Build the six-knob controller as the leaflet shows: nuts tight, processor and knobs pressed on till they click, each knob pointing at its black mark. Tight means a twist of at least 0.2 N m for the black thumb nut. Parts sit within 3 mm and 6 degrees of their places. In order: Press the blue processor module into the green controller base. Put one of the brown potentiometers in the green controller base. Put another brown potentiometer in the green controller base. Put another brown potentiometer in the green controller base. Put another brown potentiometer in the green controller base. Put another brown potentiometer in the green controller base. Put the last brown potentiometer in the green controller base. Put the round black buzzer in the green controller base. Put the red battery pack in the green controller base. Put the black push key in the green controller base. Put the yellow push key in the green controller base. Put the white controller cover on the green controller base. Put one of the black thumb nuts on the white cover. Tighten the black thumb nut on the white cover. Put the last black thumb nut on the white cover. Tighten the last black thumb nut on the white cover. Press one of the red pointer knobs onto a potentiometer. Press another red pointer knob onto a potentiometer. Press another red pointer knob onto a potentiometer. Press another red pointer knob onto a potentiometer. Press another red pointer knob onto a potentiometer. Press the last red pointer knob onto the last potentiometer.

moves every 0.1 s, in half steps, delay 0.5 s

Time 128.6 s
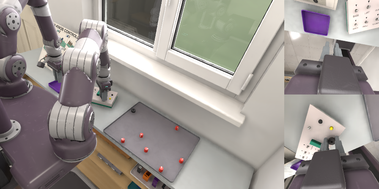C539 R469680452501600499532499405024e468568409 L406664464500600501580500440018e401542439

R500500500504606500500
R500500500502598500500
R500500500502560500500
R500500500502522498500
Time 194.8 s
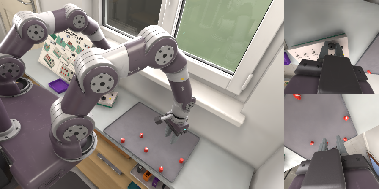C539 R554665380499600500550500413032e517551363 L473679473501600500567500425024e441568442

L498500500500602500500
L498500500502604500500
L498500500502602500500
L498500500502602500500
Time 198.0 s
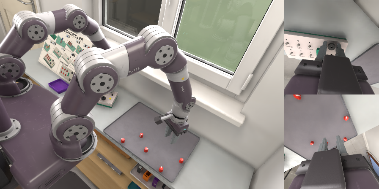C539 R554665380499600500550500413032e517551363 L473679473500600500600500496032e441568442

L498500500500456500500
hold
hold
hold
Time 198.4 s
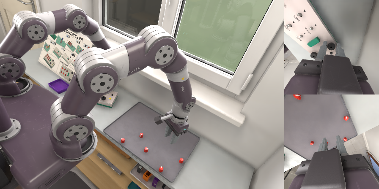C539 R554665380499600500550500413032e517551363 L473679473500600500576499565032e441568443

hold
hold
L498498498
hold
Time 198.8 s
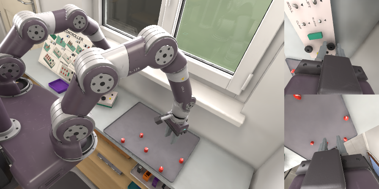C539 R554665380499600500550500413032e517551363 L473679473500600500553500585032e441569443

L498498498
hold
hold
L498498500500500500468
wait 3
L498498500500524500500
L498498500500564500500
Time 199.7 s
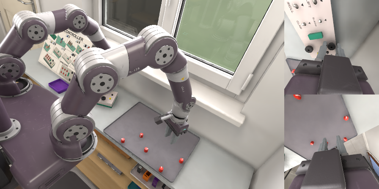C539 R554665380499600500550500413032e517551363 L473679473500600500553500585032e441568442

L498498500500592500500
L498498500500600500500
L498498500500602500500
L498498500500604500500
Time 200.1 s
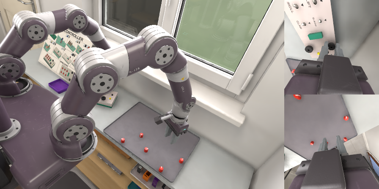C539 R554665380499600500550500413032e517551363 L473679473500600500559500581024e441568442

L498498500500602500500
L498498500500604500500
L498498500500602500500
L498498500500602500500
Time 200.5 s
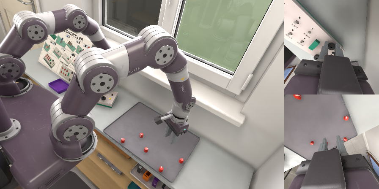C539 R554665380499600500550500413032e517551363 L473679473500600500598500522024e441568442

L498498500500602500500
L498498500500602500500
L498498500500602500500
L498498500500604500500
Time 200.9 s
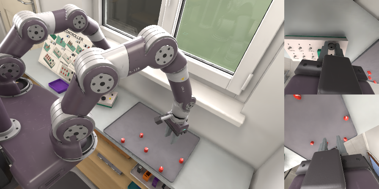C539 R554665380499600500550500413032e517551363 L473679473500600500585500447024e441568442

L498498500500602500500
L498498500500604500500
L498498500500602500500
L498498500500604500500
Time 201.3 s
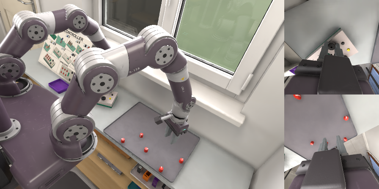C539 R554665380499600500550500413032e517551363 L473679473500600500524500403024e441568442

L498498500500604500500
L498498500500602500500
L498498500500580500500
L498498500500540500500
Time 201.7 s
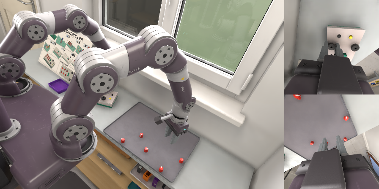C539 R554665380499600500550500413032e517551363 L473679473500600500450500414024e441569442

hold
hold
L498498500500500500514
L498498500500500500508
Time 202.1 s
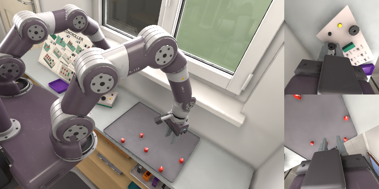C539 R554665380499600500550500413032e517551363 L473679473500600500407500462024e441569442

hold
hold
L496500498500492500500
L496500498500452500500
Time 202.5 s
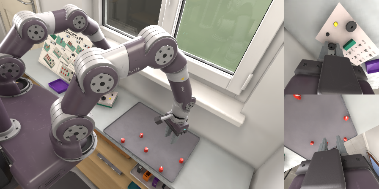C539 R554665380499600500550500413032e517551363 L473679473500600500404500472036e441569442

L498498500500410500500
L498498500500390500500
L498498500500386500500
L498498500500386500500
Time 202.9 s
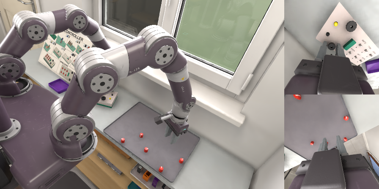C539 R554665380499600500550500413032e517551363 L473679473500600500404500471032e441569443

L498498500500386500500
L498498498500386500500
L498498498500388500500
L498498500500388500500
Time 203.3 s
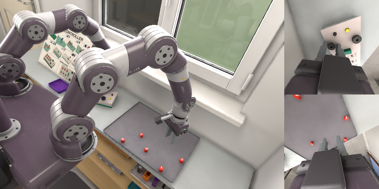C539 R554665380499600500550500413032e517551363 L473679473500600500451500413032e441569443

L498498500500386500500
L498498500500386500500
L498498500500386498500
L498498500500386498500
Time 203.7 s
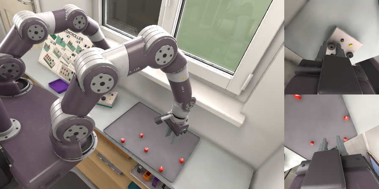C539 R554665380499600500550500413032e517551363 L473679473500600500534500406032e441568442

L498498498500386500500
L498498498500386500500
L498500500500388500500
L498500500500386500500
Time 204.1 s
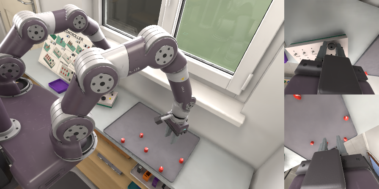C539 R554665380499600500550500413032e517551363 L473679473500600500589500454032e441569442

L498498500500394500500
L498498500502436500500
L498498500502476498500
hold
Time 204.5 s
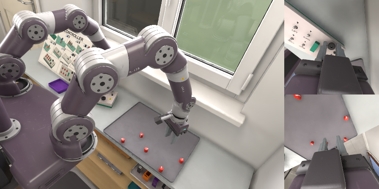C539 R554665380499600500550500413032e517551363 L473679473500600500593500537032e441568442

hold
L498498500500502500468
hold
hold
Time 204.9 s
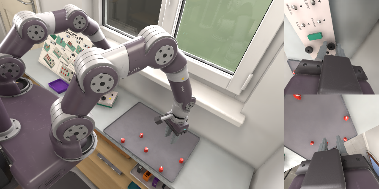C539 R554665380499600500550500413032e517551363 L473679473500600501554499584032e441569442

hold
L498498500500508500500
L498498500500546500500
L498498500500586500500
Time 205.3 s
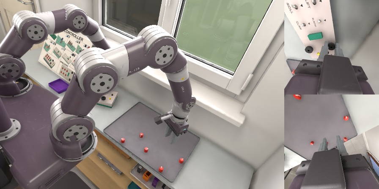C539 R554665380499600500550500413032e517551363 L473679473500600501554499584024e441568442

L498498500500604500500
L498498500500608500500
L498498498500608502500
L498498498500608502500
L498498498500610500500
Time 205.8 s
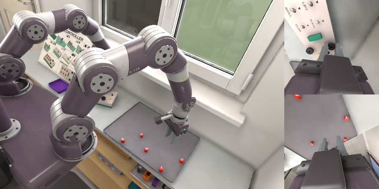C539 R554665380499600500550500413032e517551363 L473679473500600501573499569024e441568442

L498498498500608502500
L498498500500608502500
L498498500500608500500
L498498500500608500500
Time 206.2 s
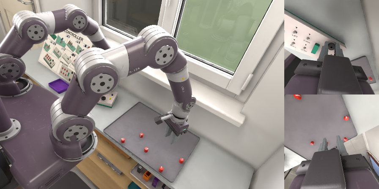C539 R554665380499600500550500413032e517551363 L473679473500600501600500495024e441568442

L498498500500608500500
L498498500500610500500
L498498500500610500500
L496498500502610500500
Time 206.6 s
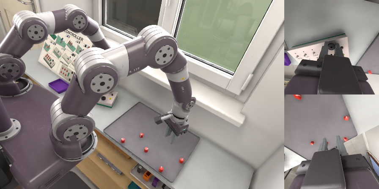C539 R554665380499600500550500413032e517551363 L473679473500600500564500423024e441569442

L496498500502604500500
L498498500500568500500
L498498500
hold
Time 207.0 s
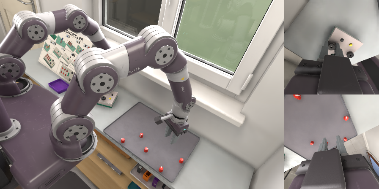C539 R554665380499600500550500413032e517551363 L473679473500600500499500400023e441569443

hold
L498498500502532500500
L498498500502560500500
L498498500500572500500
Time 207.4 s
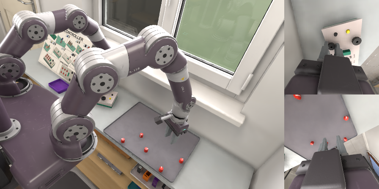C539 R554665380499600500550500413032e517551363 L473679473500600500436500423024e441569442

L498498500500566500500
L498498500500542500500
hold
hold
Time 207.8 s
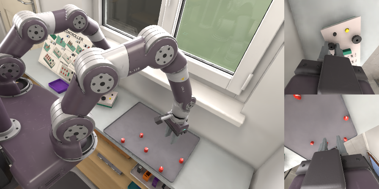C539 R554665380499600500550500413032e517551363 L473679473500600501425500433025e441569442

hold
R498498500500500500497 L498498500500500500514
R498498500500500500507 L498498500500500500509
hold
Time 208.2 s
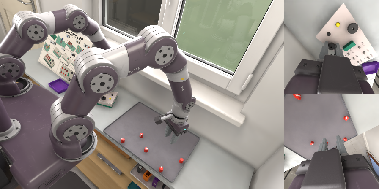C539 R554665380499600500550500413032e517551363 L473679473500600500406500466023e441569442

hold
R511502491 L494484494500494500500
R533512480 L491458487500482500500
R556522467 L480442473500462498500
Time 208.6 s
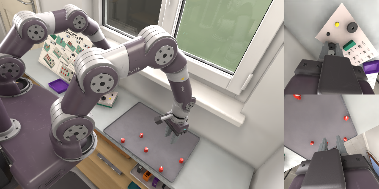C539 R554665380499600500550500413029e517551363 L473679473500600500406500466035e441569442

R573530456 L463444450500440500500
R569538458500500498500 L456452429500428500500
R546544471 L459464418498424500500
R523536483 L467478412498424500500
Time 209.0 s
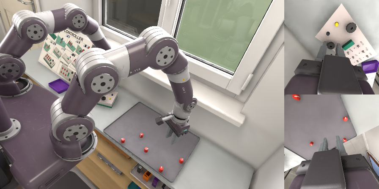C539 R557667378499600500550500413029e519553362 L472675472500600500408500461032e440565441

R508518494 L475488406498422500500
L481494409498428500500
L487496417498436500500
L491498441496456500500
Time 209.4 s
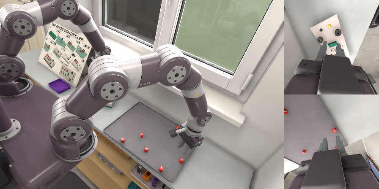C539 R571675370499600500549501413029e529563358 L464665458501600501437501422032e433552432

L496500472496480502500
hold
hold
hold
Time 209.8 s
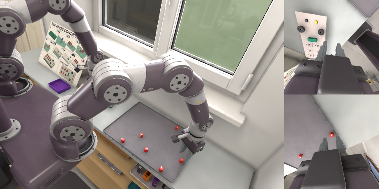C539 R572678370499600500550500413029e530566358 L461664439501600502486502401032e432546421

R494520498500486500500
R494542498500474500500
R496552500500476498500
R496548500500484498500
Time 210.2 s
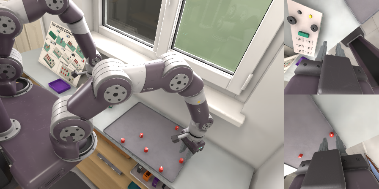C539 R572678370500600500550500413029e530566358 L460664436500600500494500400032e432546419

R496528500
R498506500
L496498500
hold
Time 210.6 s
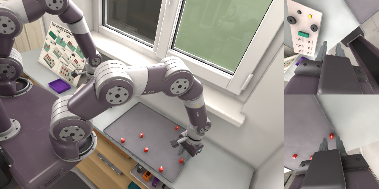C539 R571685370499600500561500421029e532571358 L460664436500600500494500400032e432546419

R498498500500500500471 L498498500500498498497
L498498500500498498507
L498500500500500500500
hold
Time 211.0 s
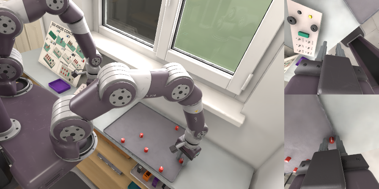C539 R571689370500600500563500423029e533574359 L460664436500600500494500400032e432546419

R498492500 L500498496500498500500
R498468500 L517500479500484500500
R494438502500496500500 L536506458500470500500
R477416513500482500500 L556510437500454500500
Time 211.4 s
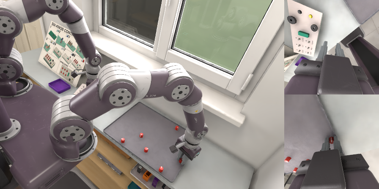C539 R571689370500600500563500423016e533574359 L460664436500600500495500400029e432546420

R454408525500466500500 L571510422500442498500
R429420544500454502500 L577512414500436498500
R411440557500448502500 L579512414498436498500
R402452563500448502500 L581514412498434498500
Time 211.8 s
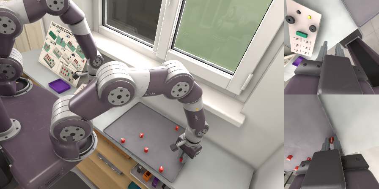C539 R571683370500600500564500423016e531569358 L465665432500600500506500400029e435547417

R404458561500450502500 L581514412498434498500
R417468551500456504500 L579516412498436498500
R438476537500468504500 L573518420498442498500
R465486522500482502500 L553528441498454498500
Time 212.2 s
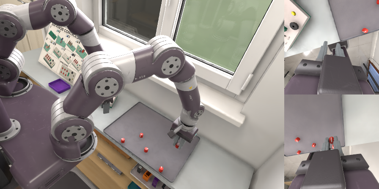C539 R560668377501600500582499443016e522556360 L479667417500600501545501411029e442550409

L530534464498472496500
R496498502 L513524483498486496500
hold
L498500500
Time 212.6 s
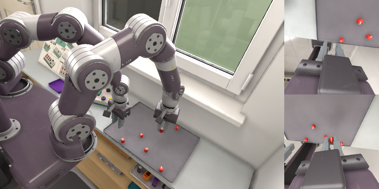C539 R541659389500600500597500475016e507545367 L499671397499600501584501446029e454561396

hold
hold
hold
L498520500
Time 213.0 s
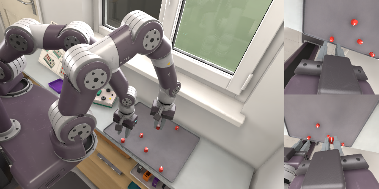C539 R540659390500600500598500478016e506545367 L503676392500600500591500458029e458566393

L498544500
L498554500
L498548500500500500500
L498528500
L498508500
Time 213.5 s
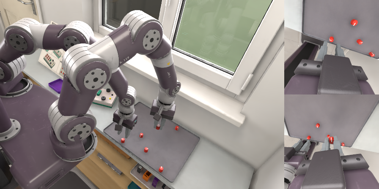C539 R540659390500600500598500478016e506545367 L503676392501600500590499457029e458567393

hold
hold
L498498500500500500471
hold
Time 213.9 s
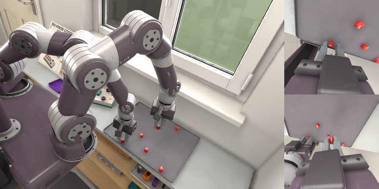C539 R540659390500600500598500478016e506545367 L503687392500600500591500457029e461575393

hold
hold
L498480500
L498448498
